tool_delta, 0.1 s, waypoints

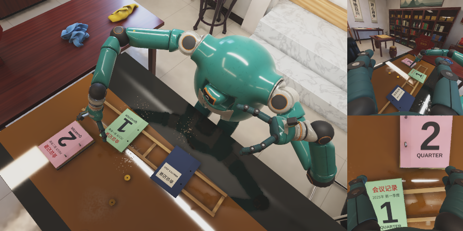R -299 1050 521, -24 93 -29, -76 1 65, 126, tips 0 -89 137, 12 87 138, -12 87 138. L 269 623 332, -100 7 4, 4 -6 100, 126, tips 0 75 145, 12 -74 147, -12 -74 147. Base. Camera 1904, 8 86 51, 100 -9 0

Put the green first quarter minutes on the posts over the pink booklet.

R417448475502502497500i500500500m500500501 L500501500499500500500 B500499500
